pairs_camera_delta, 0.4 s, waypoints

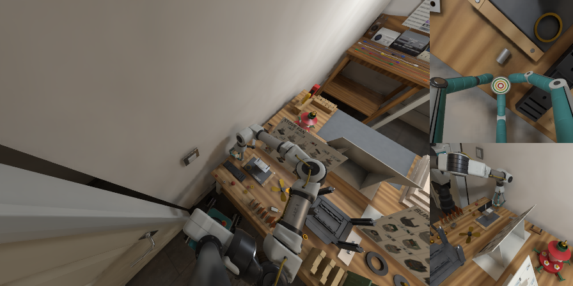R 164 97 1064, 0 47 88, -61 70 -37, 28, tips 0 -22 199, 17 10 199, -18 10 199. Base. Camera 1024, 0 -47 -88

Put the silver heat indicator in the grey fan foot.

position x=+57 y=+42 z=-51 rotation rx=-0.1 ry=+0.0 rz=+0.0 grip=-14 thumb thumb_x=+0 thumb_y=+13 thumb_z=-4 index index_x=-18 index_y=-11 index_z=-7 middle middle_x=+18 middle_y=-10 middle_z=-7 | base forward=+0 left=+0 turn_left=+0.0
